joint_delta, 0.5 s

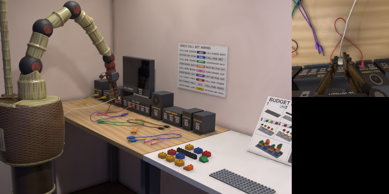R joints -2 23 27 93 -3 26 12, 652 20 916, 18 -2 -98, 13 99 1, 18. Torso joints 252. Base. Camera -859 -1937 1451, 66 72 -21, 74 -68 0

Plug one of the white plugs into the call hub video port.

R514605499409508478451482 B500500500
